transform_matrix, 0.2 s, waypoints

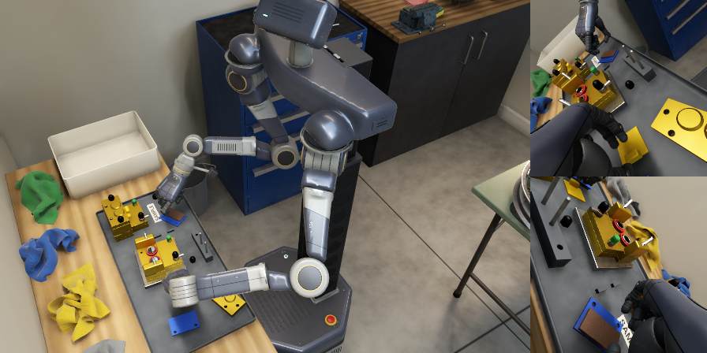R 394 -184 39, 16 -12 -98, 84 54 7, 25, tips 16 19 107, 16 75 108, 6 44 75, -10 40 66, -21 39 60. L 480 163 51, 0 0 -100, 10 100 0, 26, tips 15 -26 124, 24 -67 125, 6 -67 125, -10 -40 66, -21 -39 60. Base. Camera 638 915 1272, -34 -62 -71, -88 48 0
right matrix: -0.521 0.838 0.160 0.394 0.832 0.541 -0.122 -0.184 -0.189 0.070 -0.980 0.039; gripper: 0.025; thumb: 0.016 0.019 0.107; index: 0.016 0.075 0.108; middle: 0.006 0.044 0.075; ring: -0.010 0.040 0.066; little: -0.021 0.039 0.060
left matrix: -0.995 0.098 -0.001 0.480 0.098 0.995 0.001 0.163 0.001 0.001 -1.000 0.051; gripper: 0.026; thumb: 0.015 -0.026 0.124; index: 0.024 -0.067 0.125; middle: 0.006 -0.067 0.125; ring: -0.010 -0.040 0.066; little: -0.021 -0.039 0.060
base: 0.000 0.000 0.000

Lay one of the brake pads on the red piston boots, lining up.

right matrix: -0.523 0.837 0.160 0.392 0.831 0.542 -0.122 -0.183 -0.189 0.069 -0.980 0.026; gripper: 0.026
left matrix: -0.995 0.098 -0.001 0.480 0.098 0.995 0.001 0.163 0.002 0.001 -1.000 0.051; index: 0.024 -0.068 0.125; little: -0.021 -0.039 0.059
